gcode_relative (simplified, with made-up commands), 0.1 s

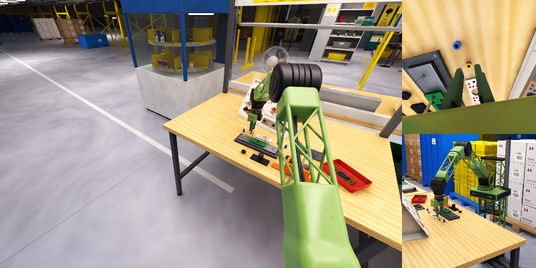R 1022 239 30, 0 0 -100, 95 -30 0, 24. Base. Camera 22 226 666, 76 29 -58, 35 -93 0

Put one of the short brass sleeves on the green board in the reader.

G91 G1 X0.0 Y0.0 Z-3.1
